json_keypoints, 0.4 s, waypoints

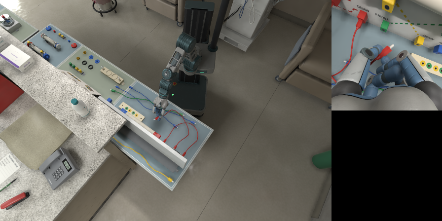R 645 -208 938, 59 -19 -79, -66 -67 -33, 3, tips 0 -27 166, -17 0 124, 0 -5 144, 23 0 95. Base. Camera 1176 -28 2247, -40 -9 -91, -15 99 -3
{"arm": {"points": [574.2, -185.1, 1031.9, 652.4, -200.1, 941.4, 637.1, -215.7, 933.7], "thumb": [0.0, -26.9, 166.3], "index": [-16.8, 0.0, 124.2], "middle": [0.0, -4.7, 143.9], "ring": [22.6, 0.0, 95.3]}, "base": [0.0, 0.0, 0.000]}

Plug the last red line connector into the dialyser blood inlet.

{"arm": {"points": [646.4, -150.4, 1096.1, 717.1, -138.9, 999.4, 709.7, -156.7, 993.9], "thumb": [0.0, -10.4, 161.2], "index": [-20.2, 0.0, 120.5], "middle": [0.0, -19.3, 130.3], "ring": [23.4, 0.0, 98.9]}}
